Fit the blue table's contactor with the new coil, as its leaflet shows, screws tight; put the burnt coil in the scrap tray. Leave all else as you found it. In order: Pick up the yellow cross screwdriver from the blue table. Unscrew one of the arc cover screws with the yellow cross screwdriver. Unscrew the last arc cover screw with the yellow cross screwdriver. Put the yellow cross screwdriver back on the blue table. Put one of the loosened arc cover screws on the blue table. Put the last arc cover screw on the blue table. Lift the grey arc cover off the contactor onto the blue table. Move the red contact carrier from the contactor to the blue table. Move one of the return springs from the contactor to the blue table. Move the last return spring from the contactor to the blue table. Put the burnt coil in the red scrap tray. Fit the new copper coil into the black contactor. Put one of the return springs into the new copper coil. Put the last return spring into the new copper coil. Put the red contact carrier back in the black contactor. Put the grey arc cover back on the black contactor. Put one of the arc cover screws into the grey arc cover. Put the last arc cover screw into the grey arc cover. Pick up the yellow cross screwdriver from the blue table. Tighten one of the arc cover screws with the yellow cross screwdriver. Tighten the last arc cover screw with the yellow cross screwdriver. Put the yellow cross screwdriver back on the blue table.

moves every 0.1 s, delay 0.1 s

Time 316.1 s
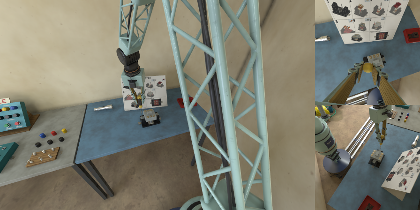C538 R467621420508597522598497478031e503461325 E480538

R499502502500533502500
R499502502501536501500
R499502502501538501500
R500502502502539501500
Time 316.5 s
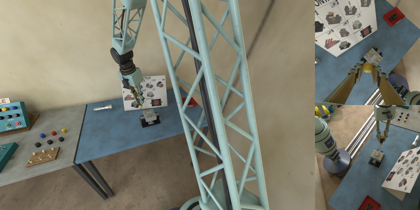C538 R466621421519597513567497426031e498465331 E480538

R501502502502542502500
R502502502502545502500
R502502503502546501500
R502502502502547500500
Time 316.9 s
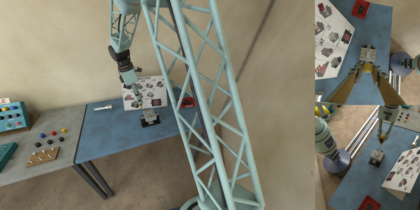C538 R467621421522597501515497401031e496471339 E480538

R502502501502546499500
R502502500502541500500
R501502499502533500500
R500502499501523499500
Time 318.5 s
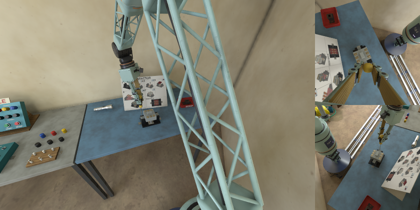C538 R467620420522598497494498400031e497469337 E480538

R501499499500456500500
R501499499500457500500
R501499500500459500500
R501499500500461501500
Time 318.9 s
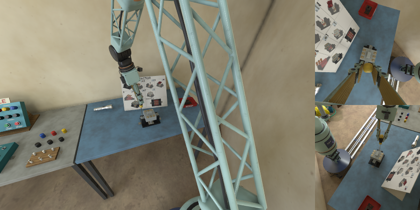C538 R468620420519597512559498419031e500464329 E480538

R501499501500463501500
R502499500500465500500
R501499500500467500500
R500499500500469500500
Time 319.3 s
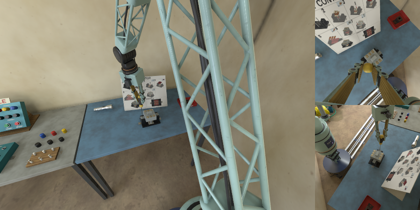C538 R468620420508597521595498469031e505460324 E480538

R501499501500470501500
R501500501499471501500
R501499500499472500500
R500500501500473500500
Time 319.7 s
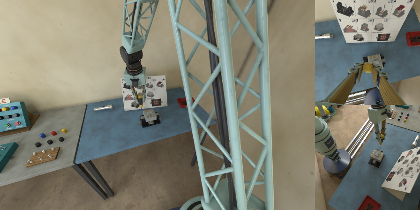C538 R468620420499598522600499509031e509459323 E480538

R500500501500473500500
R500500501500474501500
R501500500500474501500
R501500501500473500500
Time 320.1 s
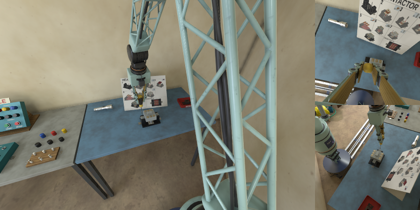C538 R468620421491598520588498548031e513458324 E480538

R500499501500473500500
R500500501499473500500
R500500501499473500500
R500500501500471501500
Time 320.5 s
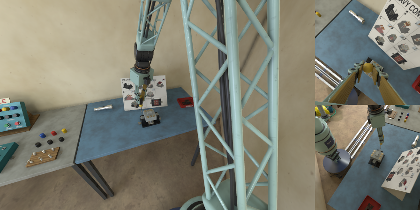C538 R468620421484598514561498579031e515459327 E480538

R500500501500470501500
R500500501500469500500
R499500502500466500500
R499500501500465500500
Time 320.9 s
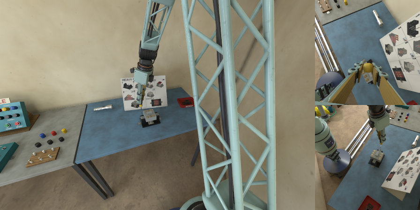C538 R468620421479598505518498598031e516462332 E480538

R499500501499463500500
R499501501499460500500
R499501501500459500500
R499500500500460500500
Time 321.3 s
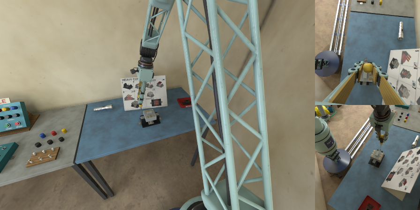C538 R468620422480598492459499591031e514466340 E480538

R500500499500464500500
R501502499500472500500
R500503499500482500500
R500504499500492500500
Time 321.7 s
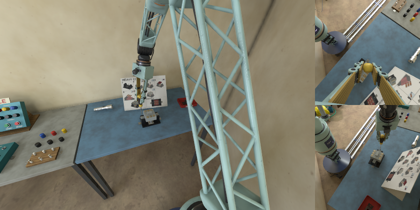C538 R468620421486598484421499561031e512470345 E480538

R501503499500499500500
R501503499500507500500
R501502499500516500500
R501502498500527500500
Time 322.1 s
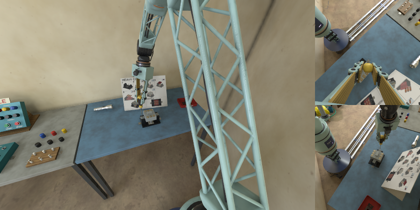C538 R468621421485598484423499564031e513469344 E480538

R501502497500536500500
R500502498499540499500
R499502499498541499500
R499502499498540499500
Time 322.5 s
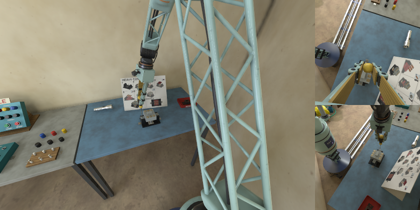C538 R468621420478598496468497595031e516464336 E480538

R499502499498537500500
R499502499498535500500
R499502500498533500500
R499502500498531500500
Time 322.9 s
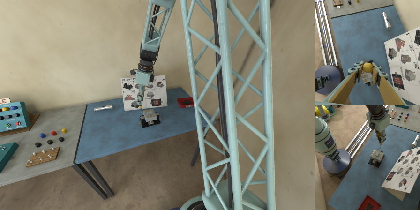C538 R468621420479598508525497597031e515460330 E480538

R499502500499529501500
R499502500499528501500
R499502500499528501500
R499502500499526501500
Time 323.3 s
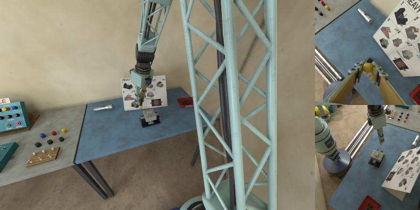C538 R468621420485597516565497576031e513459326 E480538

R499502500499525501500
R499502500499525501500
R500502501499526501500
R499502500499526501500
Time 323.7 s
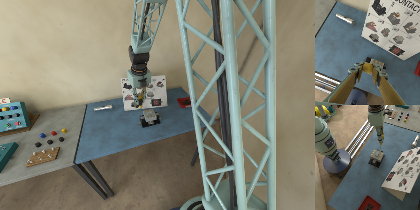C538 R467621420492598521590497544031e510459324 E480538

R499502500500526501500
R499502501499526501500
R499502501499527502500
R500502501500528502500
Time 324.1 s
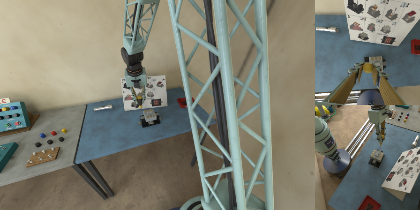C538 R467621420502598522600497505031e506460324 E480538

R499502500500530501500
R499502501500531501500
R499502502500533501500
R500502502501535502500
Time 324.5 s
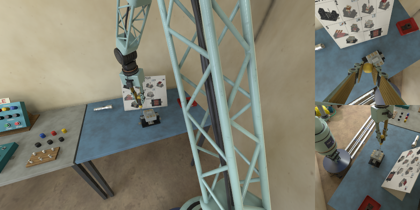C538 R467621420512597519591497459031e501463327 E480538

R500502502501537501500
R500502502501539501500
R501502502502542501500
R501502502502544501500
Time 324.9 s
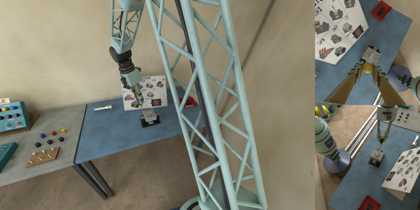C538 R467621421521598507545497411031e497468334 E480538

R502502502502545501500
R502502501502546500500
R502502501502546500500
R501502500502543499500
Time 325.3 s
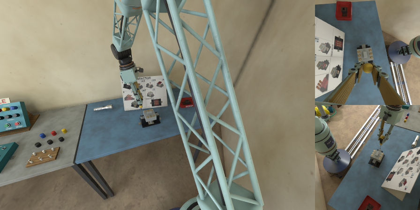C538 R467621422521598494484497401031e496473342 E480538

R501502499502537499500
R500502499502527499500
R500502499501517500500
hold
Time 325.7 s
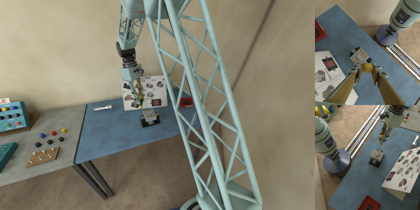C538 R467621421516598485438498421031e498475346 E480538

hold
R499499498501493500500
R499496498500484500500
R500495497500474500500
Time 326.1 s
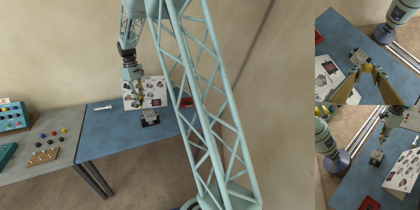C538 R467621421517598487441499419031e497473344 E480538

R501496498500465500500
R501498498500458500500
R500498498500454500500
R501499499500454500500
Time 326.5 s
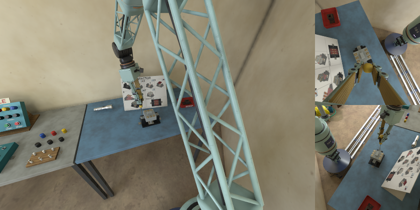C538 R467620420521598497494498400031e497469337 E480538

R501499500500456500500
R501499500501458501500
R501499500500459501500
R501499500500461500500
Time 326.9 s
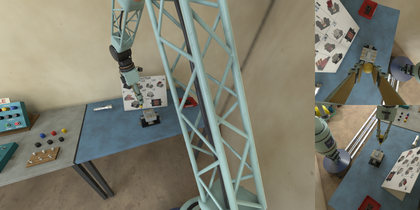C538 R468620420518598512558499419031e500464329 E480538

R501500501500463500500
R501499500500465500500
R501499501500467501500
R500499500500469501500
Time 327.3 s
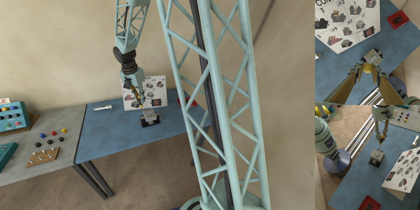C538 R468620420510598520593498463031e505461325 E480538

R501499500499470500500
R501500501500470500500
R500500501500472500500
R500499500500473501500
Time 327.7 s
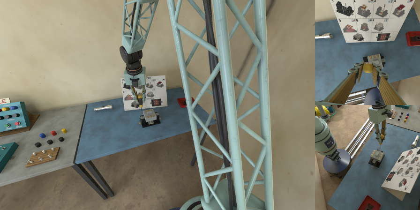C538 R468620421500598522600498509031e509459323 E480538

R500499500500473501500
R500500501499473500500
R500500501499474500500
R500500501500474500500
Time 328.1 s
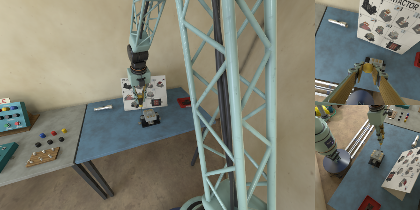C538 R468620421491598519588498548031e512459324 E480538

R501499501500473500500
R500500501500473501500
R500500501499472501500
R500500500500471500500
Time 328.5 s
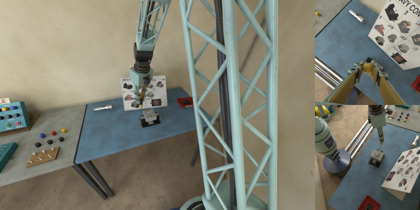C538 R468620421484598514561499579031e515459327 E480538

R500500501500470500500
R499500501500468500500
R500500501499466500500
R499500501499464501500
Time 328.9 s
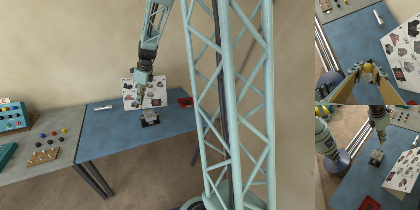C538 R468620421480598505517498599031e516462333 E480538

R499500501500462501500
R499501501500460500500
R499501500500459500500
R499501500500460500500
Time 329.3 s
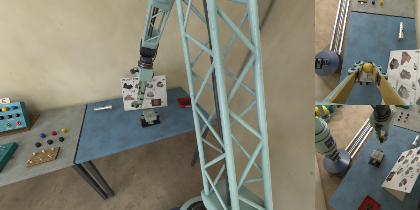C538 R468620422481598491451499587031e514466340 E480538

R500500499500464500500
R501501499500473500500
R501503499500483500500
R501504499500492500500
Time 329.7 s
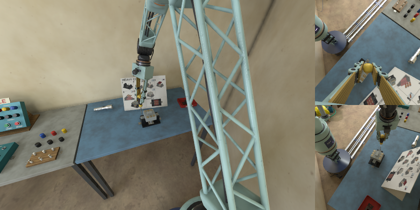C538 R468620421486598484421498561031e512470344 E480538

R500504499500501500500
R501503499500509499500
R501502499500517500500
R501502498500527500500
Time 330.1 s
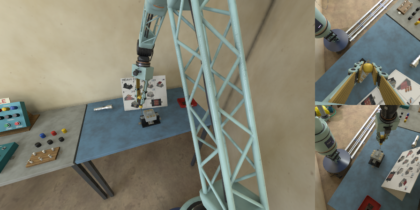C538 R468621421485598484424499565031e513469344 E480538

R501502498500536499500
R500502498499540499500
R499502499499541499500
R499502499498539499500
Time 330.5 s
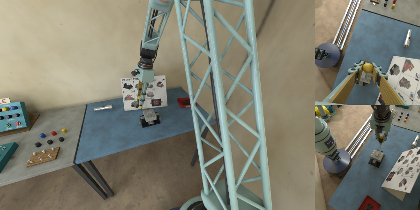C538 R468621420478598498478497597031e515464336 E480538

R499502500498536499500
R499502500498535500500
R499502500499533500500
R499502500499530500500
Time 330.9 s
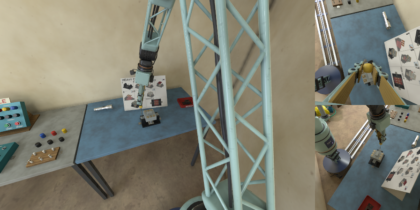C538 R468621420480598508526498597031e515460330 E480538

R499502500499529500500
R500502500499528501500
R500502500499528501500
R500502501499527501500
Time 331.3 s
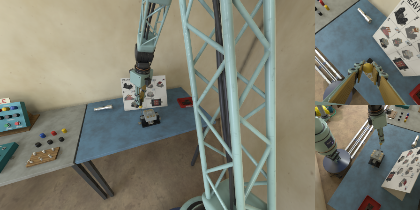C538 R467621420486597517570498572031e513459326 E480538

R499502501499525500500
R499502500499525501500
R500502500499526501500
R499502501499526501500
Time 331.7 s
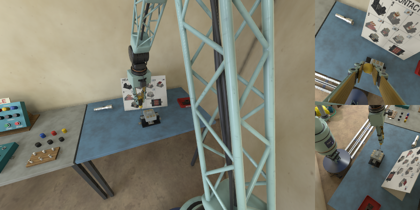C538 R467621420492598521590498544031e510459324 E480538

R499502501500526501500
R499502501500526501500
R500502501500527501500
R500502501500529501500
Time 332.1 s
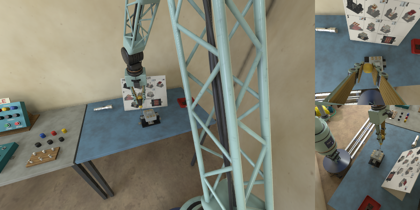C538 R467621420502598522600498504031e506460325 E480538

R500502501500530501500
R499502501500531501500
R499502502500533501500
R500502502501535501500
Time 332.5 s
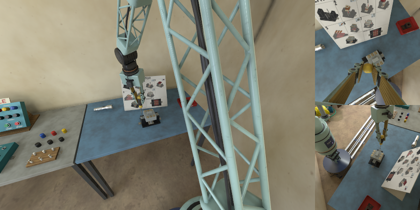C538 R467621421511598518590497457031e501463328 E480538

R500502501501537501500
R501502502501539501500
R501502502502542501500
R501502502502544501500
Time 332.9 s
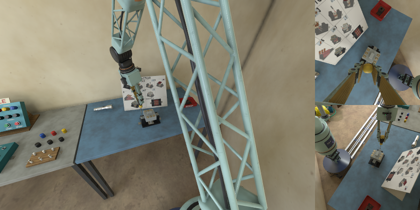C538 R467621421520598509551497414031e497468334 E480538

R502502501502546500500
R502502501502547500500
R502502500502545500500
R501502500502542500500
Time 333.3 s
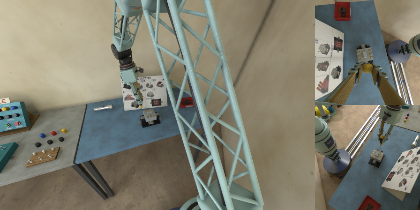C538 R467621422521598494482497402031e497473342 E480538

R500502499502536499500
R500502499501526499500
R500502499501516500500
R500502499
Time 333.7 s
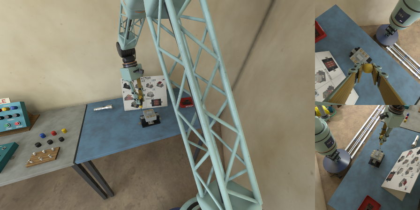C538 R467621421516598485438499422031e498474346 E480538

hold
hold
R500502500500500500500
hold
